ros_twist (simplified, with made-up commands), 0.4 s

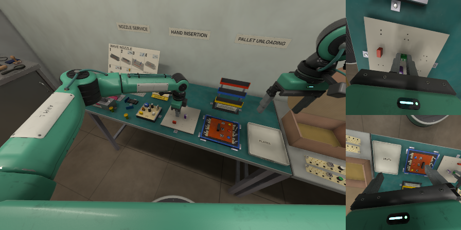R 429 -353 270, 0 0 -100, 0 100 0, 110. L 626 -25 33, 0 -1 -100, 95 -33 0, 16. Camera 134 -1 565, 67 1 -74, 1 -100 0

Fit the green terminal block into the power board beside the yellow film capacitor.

right_twist: {linear: {x: 0.000, y: 0.000, z: 0.000}, angular: {x: 0.00, y: 0.00, z: 0.00}}
right_gripper: {position: 0.110}
left_twist: {linear: {x: -0.003, y: 0.021, z: 0.090}, angular: {x: 0.01, y: -0.01, z: 0.44}}
left_gripper: {position: 0.011}
